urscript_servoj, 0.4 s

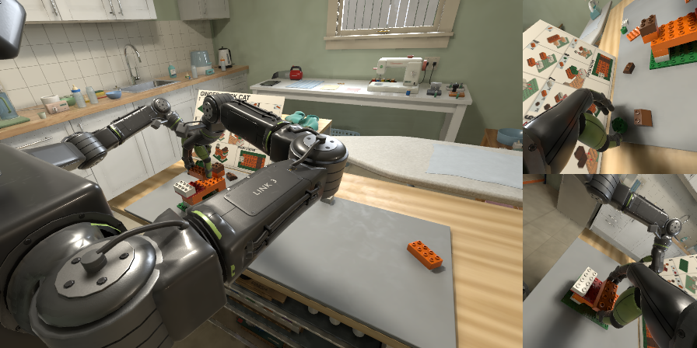R joints 90 16 -81 90 96 -62 -9, 446 96 134, -1 1 -100, 12 99 1, 57, tips 15 11 125, 23 83 125, 7 83 125, -10 40 58, -21 40 53. L joints 70 36 -47 47 90 -80 -59, 627 297 57, 1 -3 -100, -48 88 -3, 45, tips 15 -17 125, 24 -77 125, 7 -77 125, -10 -40 66, -21 -39 60. Torso joints 375. Base. Camera 0 -407 490, 72 47 -51, 52 -86 -6
servoj([1.5721, 0.2753, -1.4221, 1.5779, 1.6805, -1.0747, -0.1647]) # right
rq_move(103) # right
set_thumb([0.015, 0.011, 0.125]) # right
set_index([0.023, 0.083, 0.125]) # right
set_middle([0.007, 0.083, 0.125]) # right
set_ring([-0.010, 0.040, 0.058]) # right
set_little([-0.021, 0.040, 0.053]) # right
servoj([1.2293, 0.6274, -0.8129, 0.8265, 1.5631, -1.4032, -1.0243]) # left
rq_move(136) # left
set_thumb([0.015, -0.017, 0.125]) # left
set_index([0.024, -0.077, 0.125]) # left
set_middle([0.007, -0.077, 0.125]) # left
set_ring([-0.010, -0.040, 0.066]) # left
set_little([-0.021, -0.039, 0.060]) # left
set_torso([0.375])
set_base([0.000, 0.000, 0.0000])

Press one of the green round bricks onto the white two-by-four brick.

servoj([1.5496, 0.2388, -1.4868, 1.6133, 1.5817, -0.9903, -0.0235]) # right
rq_move(142) # right
set_thumb([0.018, 0.052, 0.114]) # right
set_index([0.022, 0.062, 0.122]) # right
set_middle([0.005, 0.062, 0.119]) # right
set_ring([-0.010, 0.041, 0.057]) # right
set_little([-0.021, 0.041, 0.052]) # right
servoj([1.2316, 0.6272, -0.8135, 0.8291, 1.5622, -1.4050, -1.0203]) # left
set_index([0.024, -0.076, 0.125]) # left
set_torso([0.374])
set_base([0.000, 0.000, 0.0002])
